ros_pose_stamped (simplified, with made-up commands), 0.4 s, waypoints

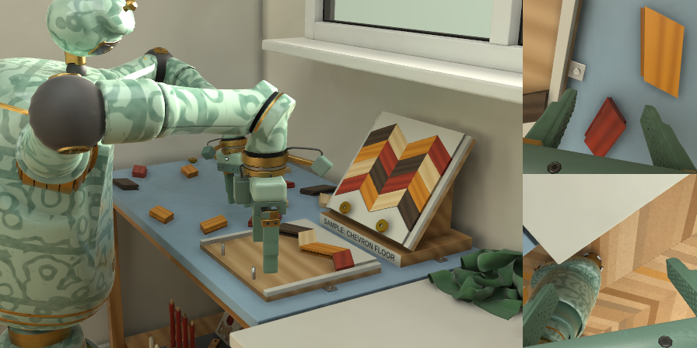R 417 -382 215, 0 0 -100, 0 -100 0, 110. L 446 263 73, 8 -14 -99, -41 90 -17, 66. Base. Camera 280 -1358 628, 13 95 -29, 99 -13 0
right_pose: {position: {x: 0.4166, y: -0.3820, z: 0.2152}, orientation: {x: -1.000, y: -0.001, z: 0.001, w: 0.000}}
right_gripper: {position: 0.1100}
left_pose: {position: {x: 0.4461, y: 0.2634, z: 0.0726}, orientation: {x: -0.215, y: 0.973, z: -0.079, w: 0.026}}
left_gripper: {position: 0.0657}
base: {forward: 0.0000, left: 0.0000, turn_left: 0.000}

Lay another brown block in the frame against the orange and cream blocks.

right_pose: {position: {x: 0.4166, y: -0.3819, z: 0.2154}, orientation: {x: -1.000, y: -0.001, z: 0.000, w: -0.001}}
left_pose: {position: {x: 0.3550, y: 0.3853, z: 0.0672}, orientation: {x: 0.004, y: 0.999, z: -0.054, w: 0.006}}
base: {forward: 0.0000, left: -0.0001, turn_left: 0.000}
